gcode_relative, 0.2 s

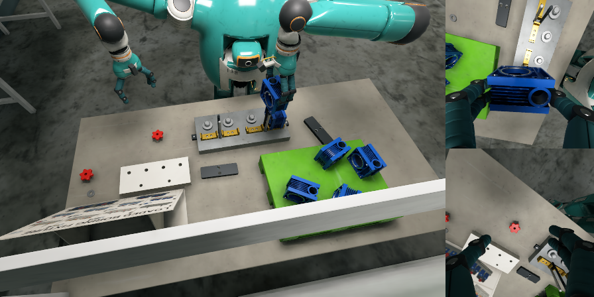R 308 -380 221, 0 0 -100, -77 64 0, 95, tips 0 -57 145, 12 56 147, -12 56 147. L 351 95 284, 0 1 -100, -92 -39 0, 80, tips 0 50 145, 12 -47 147, -12 -47 147. Base. Camera 882 -48 822, -50 -3 -87, -4 100 -1

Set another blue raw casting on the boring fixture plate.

T1 G91 G1 X0.0 Y0.0 Z0.0 A0.0 B0.0 C0.0 S95.7
T2 G91 G1 X-20.4 Y-25.8 Z-34.9 A-0.1 B0.2 C-5.7 S64.7
